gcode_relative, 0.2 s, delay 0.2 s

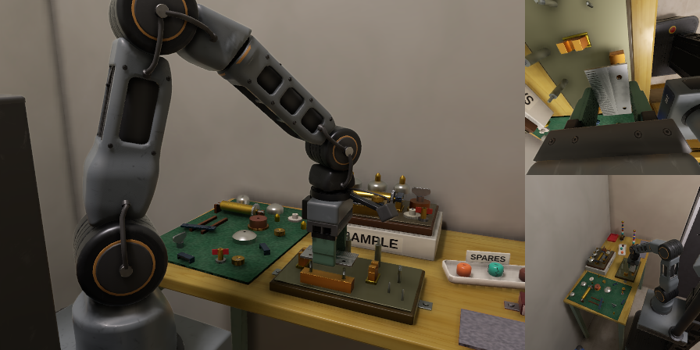R 343 -208 943, 3 0 -100, -100 -2 -3, 50. Base. Camera -324 -426 1261, 86 45 -25, 46 -89 -1

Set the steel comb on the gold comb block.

G91 G1 X-0.2 Y-0.3 Z-2.7 A0.0 B0.0 C0.0 S42.1
